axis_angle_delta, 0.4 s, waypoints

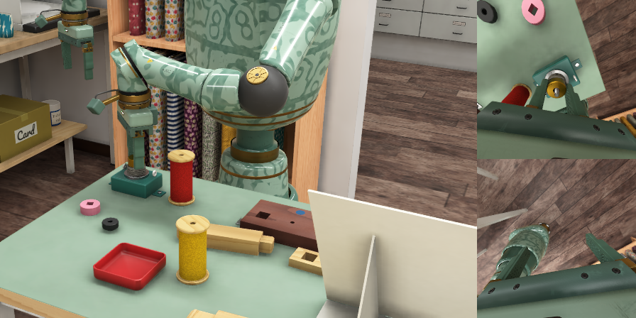R 295 -383 939, 0 0 -100, 0 -100 0, 110. L 395 72 870, 0 0 -100, -28 -96 0, 34. Base. Camera 1044 1181 1432, -59 -70 -40, -77 63 3

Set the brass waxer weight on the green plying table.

left position: 0.0 0.1 3.6; gripper: 3.1
base: 0.0 0.0 0.0
